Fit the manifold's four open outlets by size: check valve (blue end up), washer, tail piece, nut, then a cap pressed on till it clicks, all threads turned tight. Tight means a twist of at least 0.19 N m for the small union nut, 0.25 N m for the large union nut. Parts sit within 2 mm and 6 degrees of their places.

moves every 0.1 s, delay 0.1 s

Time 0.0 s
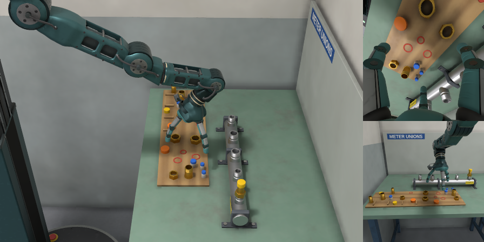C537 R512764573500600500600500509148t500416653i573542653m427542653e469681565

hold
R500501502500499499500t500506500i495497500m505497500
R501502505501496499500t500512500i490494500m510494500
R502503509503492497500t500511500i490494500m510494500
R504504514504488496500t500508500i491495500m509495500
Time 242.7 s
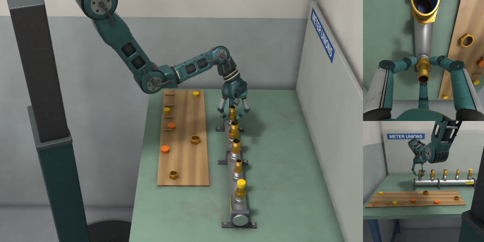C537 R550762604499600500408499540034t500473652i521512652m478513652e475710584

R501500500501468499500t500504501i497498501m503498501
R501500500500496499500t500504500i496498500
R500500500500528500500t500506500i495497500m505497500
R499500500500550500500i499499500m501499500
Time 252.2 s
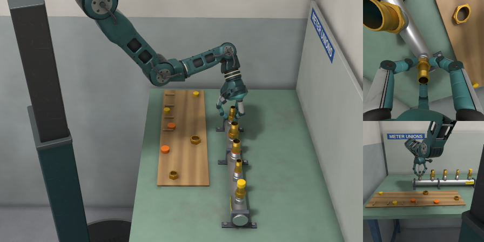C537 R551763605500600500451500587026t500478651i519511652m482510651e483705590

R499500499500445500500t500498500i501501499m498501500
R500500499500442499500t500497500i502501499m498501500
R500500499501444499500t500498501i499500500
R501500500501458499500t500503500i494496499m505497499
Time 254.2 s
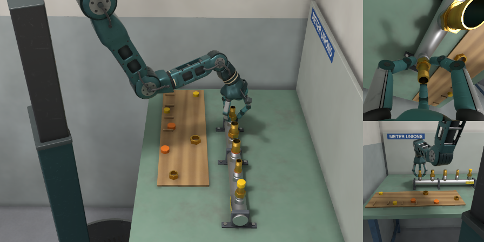C537 R550763605499600500400499503033t500474651i521512652m479512652e472712581

R500500500500539500500t500505498
R500500500500534500500t500502499i493496497m506496497
R500499500500515500500
hold
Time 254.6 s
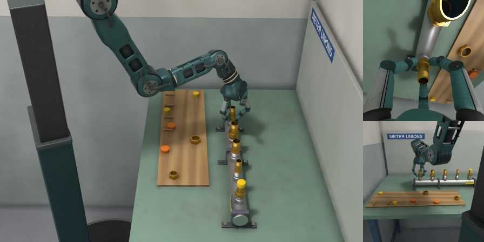C537 R551763605500600500404500527026t500478650i519511651m482511651e474711583

Rt500501500i494497498m505497498
Ri496498499m503498499
R500500500t500501500i499499500m501499500
Rt500499500i501500500m499500500
Ri501501500
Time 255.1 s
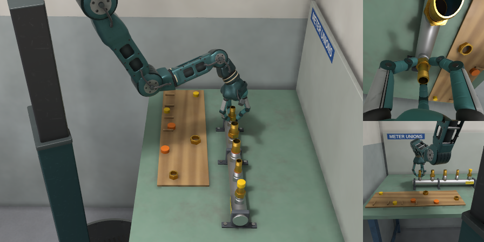C537 R550763605499600500405499532028t500477651i519511651m481511651e474711583

Rt500498500i502501500m498501500
hold
Rt500500499
Rt500499500i503501500m497501500
Rt500497501i503502500
Ri503502501m497502501
Rt500497502
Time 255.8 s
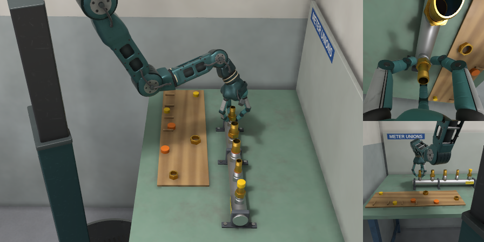C537 R550763605499600500405499532037t500473651i524514652m477513652e474711583

Rt500498501
R501500499500495499500
R500500499500477500500
R500500500500465500500t500504500i496498500m503498500
R500500500500470499500i495497500m504498500
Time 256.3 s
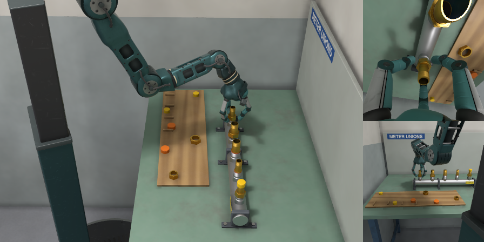C537 R551763604499600500402499519040t500471652i525514653m476514652e473712582

R501499500500490499500t500505500m504498500
R500500500500521500500t500505500i495497500m504498500
R500500500500545501500t500505500i495497500m504498500
R500501501500556500500t500505500i495497500m504498500
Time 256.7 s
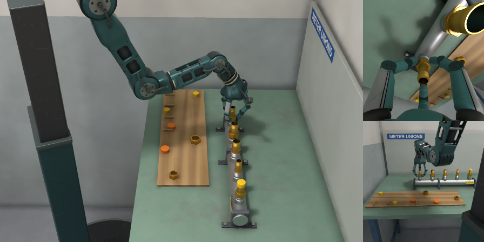C537 R551763604500600500400500505029t500477652i520511653m479512652e472712581

R501500501499559500500t500502499i498499499m502499499
R500500500499559500500t500505497i493496496m507496496
R501500500500547500500t500504498i494497497m505497497
R501499500500510500500t500501500i499499500m501499500
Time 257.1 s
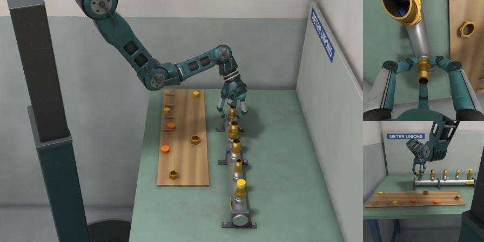C537 R550763604500600500436500576027t500478652i518510653m481511652e480707588

R501499500500474500500t500499501i501501501m499501501
R500500500500452500500t500498501m498501501
R499500499500444500500t500497500i501501500m497501500
R500500500500441500500t500497500i502501500m497502500
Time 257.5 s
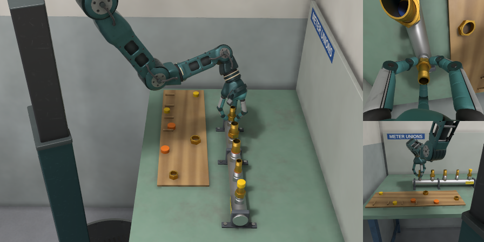C537 R551763604499600500429500571029t500477653i520511654m480512653e478709587

R501500500501446499500t500505498i494496497m505497498
R501500500501463499500t500510497i488493495m511494496
R500500499500479499500t500513496i484491493m514492494
hold
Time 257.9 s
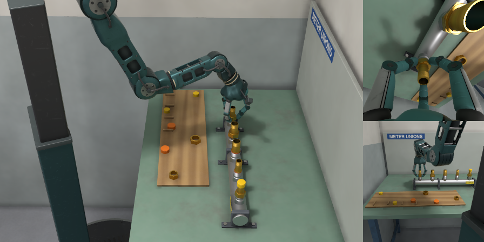C537 R551763604500600500400500497027t500478652i518511653m481511652e472712581

Rt500507497i489494495m509495496
R500500500500500500500t500508496i488493494m510494495
Rt500509496i487492494m512493495
R500500500500504500500t500513495i482490491m516491492
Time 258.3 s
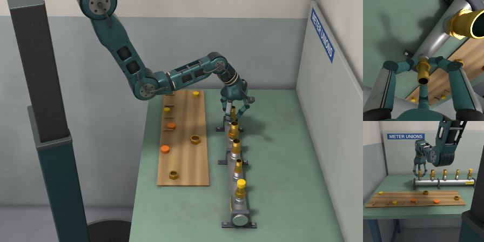C537 R551763604500600500401500490025t500479652i518510653m481511652e471713580

R500500500500516500500t500518492i476486486m522487488
R500500500500528500500t500518491i476486485m523487487
R500500500500534500500
R500500500500535500500
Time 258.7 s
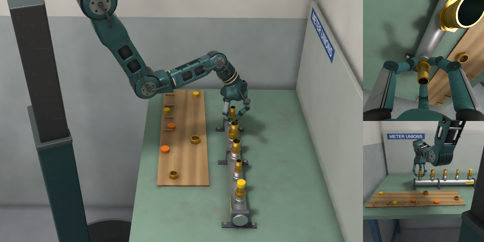C537 R551763604500600500401500516024t500480652i517510653m482511652e472712582

R500499500500536500500
R500499500500533500500
R500499500500525500500
R500500500500496500500
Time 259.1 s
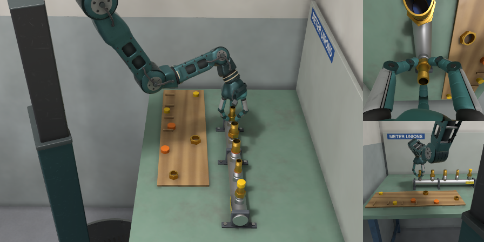C537 R551763604500600500419500558024t500480652i517510653m481511652e476710586

hold
hold
hold
hold
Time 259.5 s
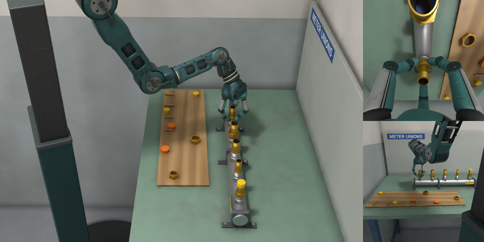C537 R551763604500600500414500551024t500480652i517510653m481511652e476710585

R500500500500500500500t500513494i482490490m518490491
Rt500505498i493496497m506496497
Rt500499500i501500500m499500500
Rt500499500
R500500500t500498500i501501500m499501500
Rt500498500i501501500m498501500
Rt500495500i506503500m495503500
Rt500495500i506504499
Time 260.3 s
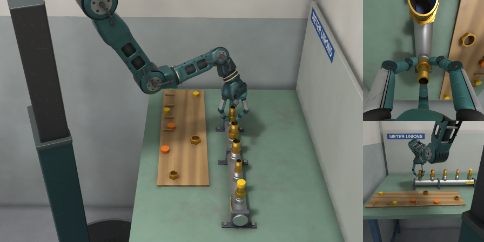C537 R551763604500600500414500552029t500477652i520511653m479512652e476710585

Ri504503499m497502500
Rt500498500
hold
hold
R500493500
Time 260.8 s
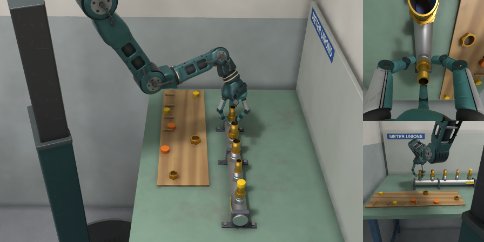C537 R551763604500600500414500552041t500471652i525514652m475515652e476710585

R500485500
R500475500
R498467500t500497500i503502500m498501500
R491462498500502500500t500496500m497502500
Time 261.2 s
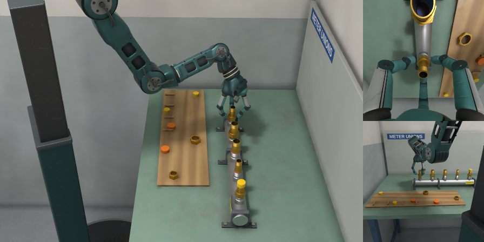C537 R551759604500600500414500552041t500471652i525514652m475515652e476710585

R482465495500504500500t500497500
R470489492500507501500
R462515489500509501500
R461534489499510501500
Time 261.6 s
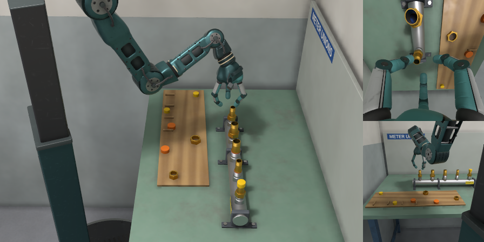C537 R544745602501600500417500556048t500468652i528516652m472516652e473711585

R464539490499511500500
R467541491500511500500
R469540491500510500500
R473536493500508500500
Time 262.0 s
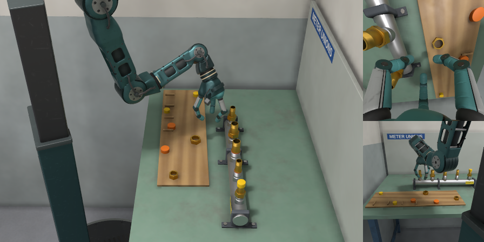C537 R528760598501600500427501568048t500468652i528516652m472516652e459716579

R477530493500506501500
R482522495
R487515497500501500500
R492509498
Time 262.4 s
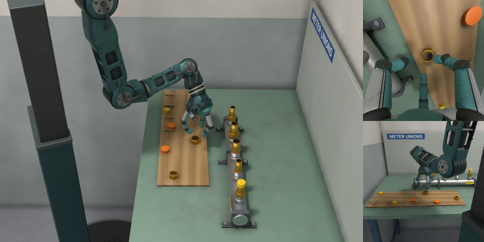C537 R518773595500600500433500574048t500468652i528516652m472516652e450718574

R496505499
hold
R500501500
hold
